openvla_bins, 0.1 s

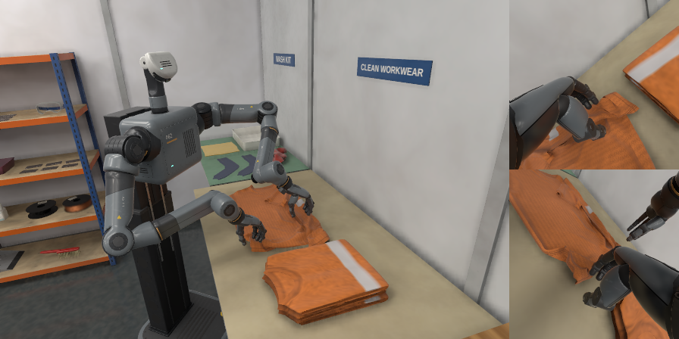R -19 272 1215, 7 93 37, 79 -28 55, 36, tips 17 20 123, 26 73 125, 6 73 125, -15 73 121. L 188 176 1269, 6 92 38, -96 15 -22, 45, tips 17 -16 124, 26 -77 125, 6 -78 125, -15 -78 121. Base. Camera 791, -6 -92 -38

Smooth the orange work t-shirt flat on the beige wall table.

128 128 134 130 138 131 97 128 128 128 128 128 128 128 128 128 128 128 128 128 128 128 128 128 128 119 128 128 128 128 128 128 128 128 128 128 128 128 128 128 128
